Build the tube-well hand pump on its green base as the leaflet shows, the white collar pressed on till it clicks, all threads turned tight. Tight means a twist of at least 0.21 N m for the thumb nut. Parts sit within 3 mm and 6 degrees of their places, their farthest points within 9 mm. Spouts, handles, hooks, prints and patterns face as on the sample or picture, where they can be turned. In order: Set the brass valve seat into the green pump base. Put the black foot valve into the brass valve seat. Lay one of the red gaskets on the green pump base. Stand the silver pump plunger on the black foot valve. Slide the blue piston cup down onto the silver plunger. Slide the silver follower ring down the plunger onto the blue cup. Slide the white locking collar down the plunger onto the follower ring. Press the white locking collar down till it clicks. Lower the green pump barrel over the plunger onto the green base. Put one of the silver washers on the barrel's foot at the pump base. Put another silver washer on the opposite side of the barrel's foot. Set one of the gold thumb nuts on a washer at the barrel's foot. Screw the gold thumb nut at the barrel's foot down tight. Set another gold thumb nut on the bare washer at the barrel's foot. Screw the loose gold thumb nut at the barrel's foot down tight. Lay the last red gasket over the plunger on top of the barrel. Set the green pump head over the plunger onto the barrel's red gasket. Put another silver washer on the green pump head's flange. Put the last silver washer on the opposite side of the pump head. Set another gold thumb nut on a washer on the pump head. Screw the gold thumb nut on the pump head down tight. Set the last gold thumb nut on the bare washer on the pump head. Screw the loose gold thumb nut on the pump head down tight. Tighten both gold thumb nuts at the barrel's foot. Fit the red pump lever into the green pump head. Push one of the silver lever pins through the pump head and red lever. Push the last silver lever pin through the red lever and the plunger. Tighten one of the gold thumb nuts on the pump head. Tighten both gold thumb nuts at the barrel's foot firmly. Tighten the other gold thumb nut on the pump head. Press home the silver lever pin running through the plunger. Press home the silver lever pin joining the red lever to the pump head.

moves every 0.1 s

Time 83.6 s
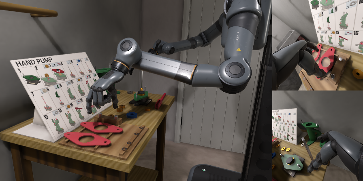C515 R502549542488573432402502520096t517487622i529606623m506607625r482607621e614500608 L470560413501600501576498565055t516502624i528406625m506456575r487460567e575527405

R488546499489498503500 L483511451499488500500
R490538500491498503500 L484515454500489500500
R493522501495499502500 L486518462500490500500
R497507501 L489519471499493500500
L493512483499496501500
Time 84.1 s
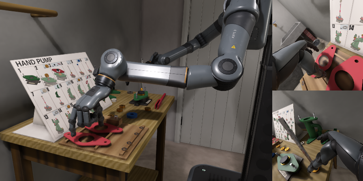C515 R498562541487565425401501517096t517487622i529606623m506607625r482607621e608503604 L462568392502600501563498577055t516502624i528405625m506456575r487460567e568525405

L498504495
hold
hold
hold
hold
L500507501
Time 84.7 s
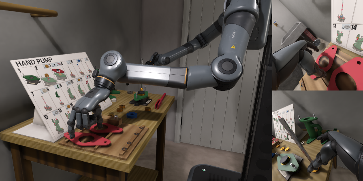C515 R498562541487565425401501517096t517487622i529606623m506607625r482607621e609503604 L462569392501600501563499578055t516502624i528405625m506456575r487460567e568525405

L499513501
L499515501
L499512500
L500507500
hold
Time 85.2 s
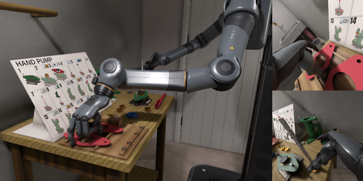C515 R498562541487565425401501517096t517487622i529606623m506607625r482607621e609503604 L462575392501600501563499578055t516502624i528405625m506456575r487460567e568525406

L501500501
hold
R500500500
L500502500
L500503500
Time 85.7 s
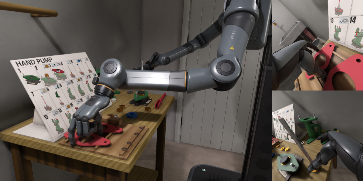C515 R498562541487565425401501517096t517487622i529606623m506607625r482607621e609503604 L462575392501600501563499578055t516502624i528405625m506456575r487460567e568526407

L500504500
L500504500
L500500500
hold
hold
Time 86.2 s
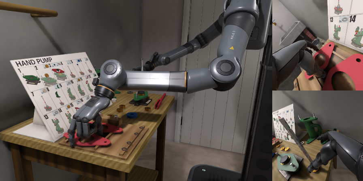C515 R498562541487565425401501517096t517487622i529606623m506607625r482607621e609503604 L462576392501600501563499578055t516502624i528405625m506456575r487460567e568526407

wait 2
Li500500501
Li500502501
hold
Lt501496500i500506500m500500499r500500499
Lt501495501m500500497r500500497
hold
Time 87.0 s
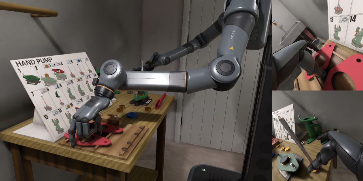C515 R498562541487565425401501517096t517487622i529606623m506607625r482607621e609503604 L462576392501600501563499578051t517499624i528409625m506456573r487460565e568526407

Lt500496500i500505500m500500497r500500497
Lm500500497r500500497
Lm500500497
Lt500496500i500506500m500500497r500499497
Lm500500497
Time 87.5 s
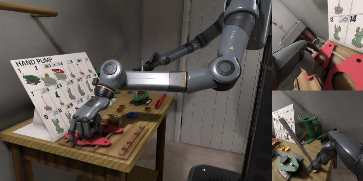C515 R498562541487565425401501517096t517487622i529606623m506607625r482607621e609503604 L462576392501600501563499578049t517498624i528409625m506456568r487459561e568526407

Lt500498500i500505500m500500499r500499499
Lt500499500i500504500r500500501
L500497500i500503500m500500502r500500502
L500493500m500500503r500501502
L500489501t500500501r500501502
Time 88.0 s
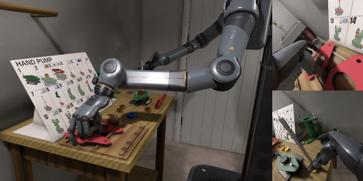C515 R498562541487565425401501517096t517487622i529606623m506607625r482607621e609503604 L462574392501600501563499578048t517498624i527410625m506456570r487459562e568526407

L500487500t500499500m500500503r500501502
L501490500r500500502
hold
Lm500500501r500500501
Lr500500501
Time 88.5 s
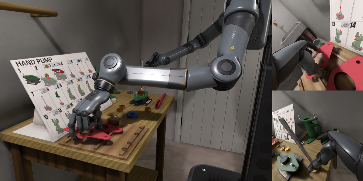C515 R498562541487565425401501517096t517487622i529606623m506607625r482607621e609503604 L462571392501600501563499578048t517498624i527411625m506456572r487460564e568525406

hold
Lm500500501
hold
L499496503500502500500
L499490508500505500500
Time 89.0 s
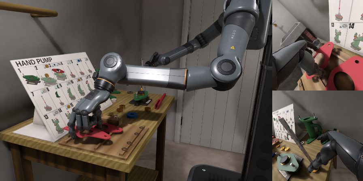C515 R498562541487565425401501517096t517487622i529606623m506607625r482607621e609503604 L462570392501600501564499577048t517498624i527411625m506456573r487459565e568525406

L500486514500509500500
L501486518500511500500
L502487521500512500500
L503489523500512500500r500500501
L505490524500512500500
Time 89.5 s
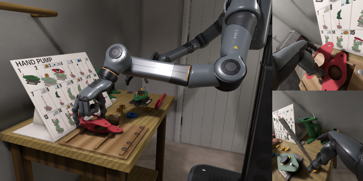C515 R498562541487565425401501517096t517487622i529606623m506607625r482607621e609503604 L463563404501600500579499561048t517498624i527411625m506456573r487459565e570525404

L505491525501512500500
L506491525501512500500
L507491526500512500500e506498495
L507492526500511500500e505498495
L506492526500511500500
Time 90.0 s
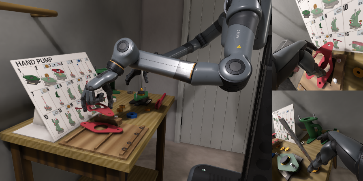C515 R498562541487565425401501517096t517487622i529606623m506607625r482607621e609503604 L466559418501600500590499543048t517498624i527411625m506456573r487459566e574525402

L507493527500512500500
L508493528501512500500
L509494528501512500500
L509494528500512500500
L509494528500512500500
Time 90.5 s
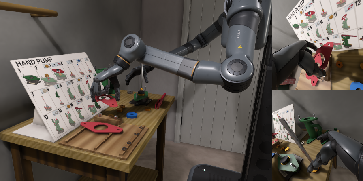C515 R498562541487565425401501517096t517487622i529606623m506607625r482607621e609503604 L471555433501600500598499521048t517498624i527411625m506456573r487459566e575525402

L509494529500512500500
L509494529500512500500
L510495530501512500500
L511495530501512500500e498498498
L511496530500512500500
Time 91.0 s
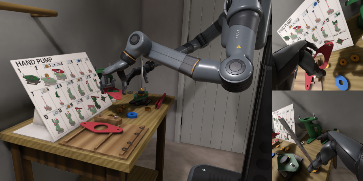C515 R498562541487565425401501517096t517487622i529606623m506607625r482607621e609503604 L476553447500600500600499502048t517498624i527411625m506456573r487459566e575525401

L511495530500512500500
L511496530501512500500
L511496530501512500500
L512496531500512500500
L513497531500511500500
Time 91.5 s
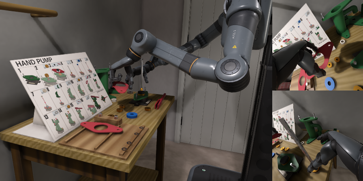C515 R498562541487565425401501517096t517487622i529606623m506607625r482607621e609503604 L483550465500600500597500477048t517498624i527411625m506456573r487459566e573525402

L513498532500511500500
L513499532500512500500
L514499531500512499500
L515500531501511499500
L515501531501511500500
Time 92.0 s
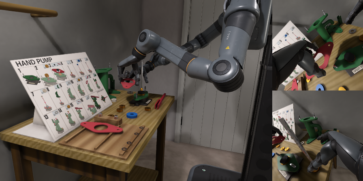C515 R498562541487565425401501517096t517487622i529606623m506607625r482607621e609503604 L490550480501600500591499459048t517498624i527411625m506456573r487459566e570526406

L515502530500511500500
L516503530500510500500
L518506528501510500500
L519509526501510500500
L519513521500508500500
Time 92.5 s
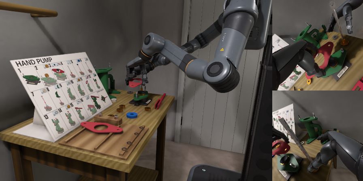C515 R498562541487565425401501517096t517487622i529606623m506607625r482607621e609503604 L500553497501600500581500441048t517498624i527411625m506456573r487459566e568528410

L518517514500506500500
L513517508501504500500
L506512503
L501506500500501500500
hold
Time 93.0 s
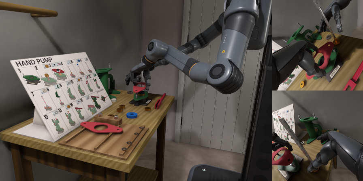C515 R498562541487565425401501517096t517487622i529606623m506607625r482607621e609503604 L504560500500600500578500437048t517498624i527411625m506456573r487459566e571529410

hold
hold
hold
L501501500499500500500
L501502500498500501500
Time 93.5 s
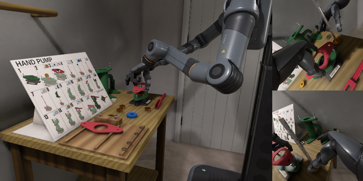C515 R498562541487565425401501517096t517487622i529606623m506607625r482607621e609503604 L504560500500600500577500437048t517498624i527411625m506456573r487459566e571529410

L502503500497500501500
L502503500497501501500
L501503500498501501500
L501503500498501501500
L501503500
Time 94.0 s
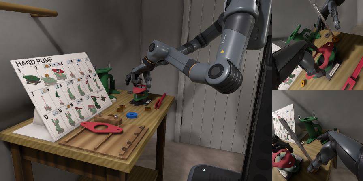C515 R498562541487565425401501517096t517487622i529606623m506607625r482607621e609503604 L505562500498600495577498436048t517498624i527411625m506456573r487459566e570529411

L501503500
L500503500
L500502500
L501502499
hold
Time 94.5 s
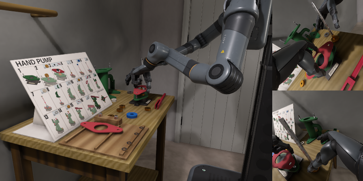C515 R498562541487565425401501517096t517487622i529606623m506607625r482607621e609503604 L505563499498600495577498436048t517498624i527411625m506456573r487459566e571529411

L501501500
L500501501
L499501502
hold
L499501500
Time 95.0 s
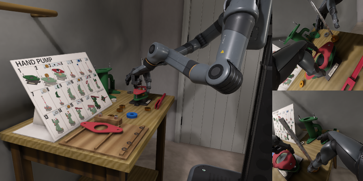C515 R498562541487565425401501517096t517487622i529606623m506607625r482607621e609503604 L505563500498600495577498436048t517498624i527411625m506456573r487459566e571529411

L498501499
L499501498
L501500498
L501501499
L501502501
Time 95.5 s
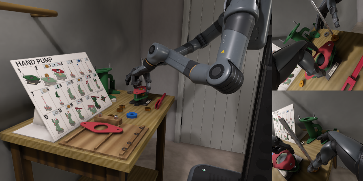C515 R498562541487565425401501517096t517487622i529606623m506607625r482607621e609503604 L505564499498600495577498436048t517498624i527411625m506456573r487459566e571529410

L501504501
L500506501
L500507500
L500507500
L501507500
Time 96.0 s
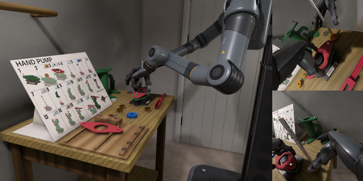C515 R498562541487565425401501517096t517487622i529606623m506607625r482607621e609503604 L505567500498600495577498436048t517498624i527411625m506456573r487459566e572530411

L500506500
L500504500
L500503500
L501502500
hold
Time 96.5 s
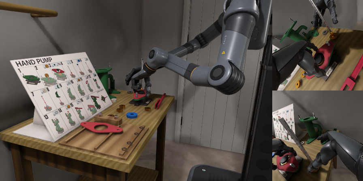C515 R498562541487565425401501517096t517487622i529606623m506607625r482607621e609503604 L505569500498600495577498436049t517498624i528410625m506456573r487459566e572530411

hold
hold
Li500501500
Lt500501500i500501500
Li500499500
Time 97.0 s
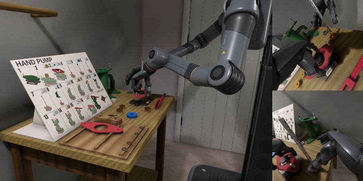C515 R498562541487565425401501517096t517487622i529606623m506607625r482607621e609503604 L505569500498600495577498436049t517498624i528409624m506456573r487459566e572530411

Lt500502500i500498500
Lt500503500i500498500
Lt500503500i500497500
Lt500506500i500493500m500500501
Li500495500r500500501
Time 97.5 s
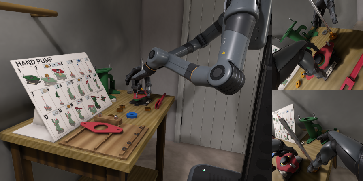C515 R498562541487565425401501517096t517487622i529606623m506607625r482607621e609503604 L505569500498600495577498436058t516504624i528403625m506456574r487459566e572530411

Lm500500501
Lm500500501
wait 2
L500497500
L500491500
L500484500
L501478501
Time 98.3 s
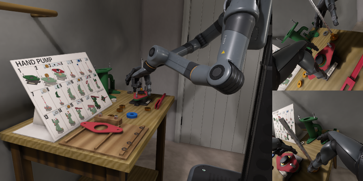C515 R498562541487565425401501517096t517487622i529606623m506607625r482607621e609503604 L505566500498600495577498436061t516506624i528402624m506456575r487459566e571529411

L501480501e492496499
hold
L500498500
hold
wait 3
Rr501492501
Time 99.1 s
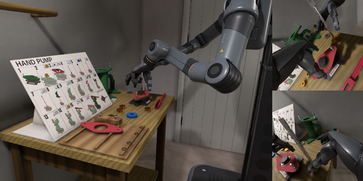C515 R498562541487565425401501517096t517487622i529606623m506607625r482607621e609503604 L505561500498600495577498436061t516506624i528402624m506456575r487459566e569528410

Rr503463497
Rr505438472
Rr504445451
Rr502470454
hold
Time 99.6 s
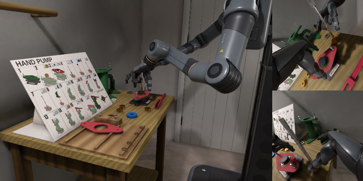C515 R498562541487565425401501517096t517487622i529606623m506607625r487540575e609503604 L505561500498600495577498436061t516506624i528402624m506456575r487459566e569528410

Rr500499492
Rr500500495
R503499500498502501500t500505501i499495501m500494500r500501495 L496499492501497499500t500494500i499508500
R507497501494505503500t500511502i499489501m500489500 L490499479504493496500t501489500i499513500
R512495502490509505500t500513502i499489501m500488500 L486502464508490494500t501488500i499514500
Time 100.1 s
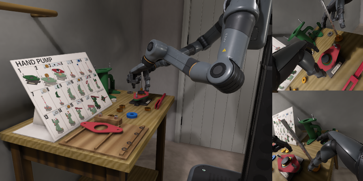C515 R500561542482560422402499522089t517493623i528598625m506599625r487540567e613506603 L502560494502600499581498441048t517498624i527411625m506456575r487459566e571528409

R514494504488511506500t500512501i499488500m500488500 L487507452510488493500t500489500i499507501
R515494504488512507500i499488500m500488500 L489510445510488493500t500495500i500505501
R515494504487512507500i499489500m500488500 L490512444510489493500t499500500i500501500
R516496504487512507500t500503498i499489500m500488500 L491514443510490494500t500498500i500505500m500500499r500500499
R515495504487512507500t500508499i499488500m500488500 L492514443510491494500t499500500i500501500m500501500r500501500
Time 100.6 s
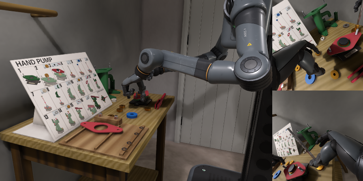C515 R508558543459538417410495543060t517505624i527581625m506581625r487540566e634524592 L497566466513597520591496458038t517491624i527419625m506456574r487459566e585522395

R515495504486512507500t500511500i499488500m500488500 L493513446509493494500t500497500m500500501
R515494503486512507500t500512500i500495500m500490500 L494511452507495495500i500503500m500500499
R514495503487513507500t500511500i499494500m500495500 L496507466505497496500t501500500i500499500m500499500
R514494501487512507500t500510500m500497500 L498503485502498498500t500499500i500502500r500499500
R511494498488511506500t500503499i500496499m500497499 Li500498500m500500501
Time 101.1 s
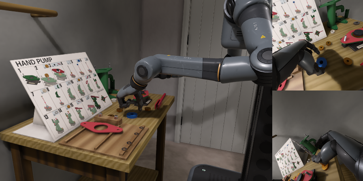C515 R515554544438511423422497563032t517521624i526569625m506570625r487540566e650534571 L495570448518594530593494464036t517490624i527420625m506456575r487460566e590516389

R504495495489510505500t501516497i499490498m500490497r500500498
R500496494492508504500t500503500i500501500m500499500r500500501
Rt500508499i500497500m500497500r500499500
Rt499496502i500505501m500505502r500500501
R500501500t499497501
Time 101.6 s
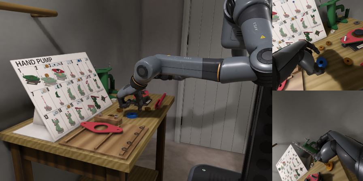C515 R515552542431502428428500569023t517527623i525567624m506567624r487540566e653537559 L495570449518594530593494464036t517489624i527419625m506456575r487459566e590516389

hold
hold
hold
R494500494
R488501488
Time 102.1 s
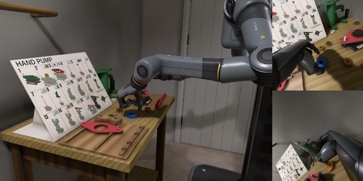C515 R513552540431502428428500569028t517525624i526569625m506569625r487540567e652537558 L495570449518594530593494464036t517489624i527419625m506456575r487459566e590516389

R487501486
R488500488
R490500490
R492500491
R495500494
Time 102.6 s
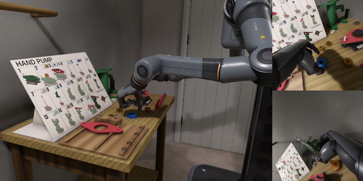C515 R508552534431502428428500569028t517525624i526569625m506569625r487540567e647539552 L495570449518594530593494464036t517489624i527419625m506456575r487459566e590516389

hold
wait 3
Rt500504500i500497500m500497500
Rt500506500i500495500m500494500
Rt500506500i500495500
Rt500505500i499495500m500494500
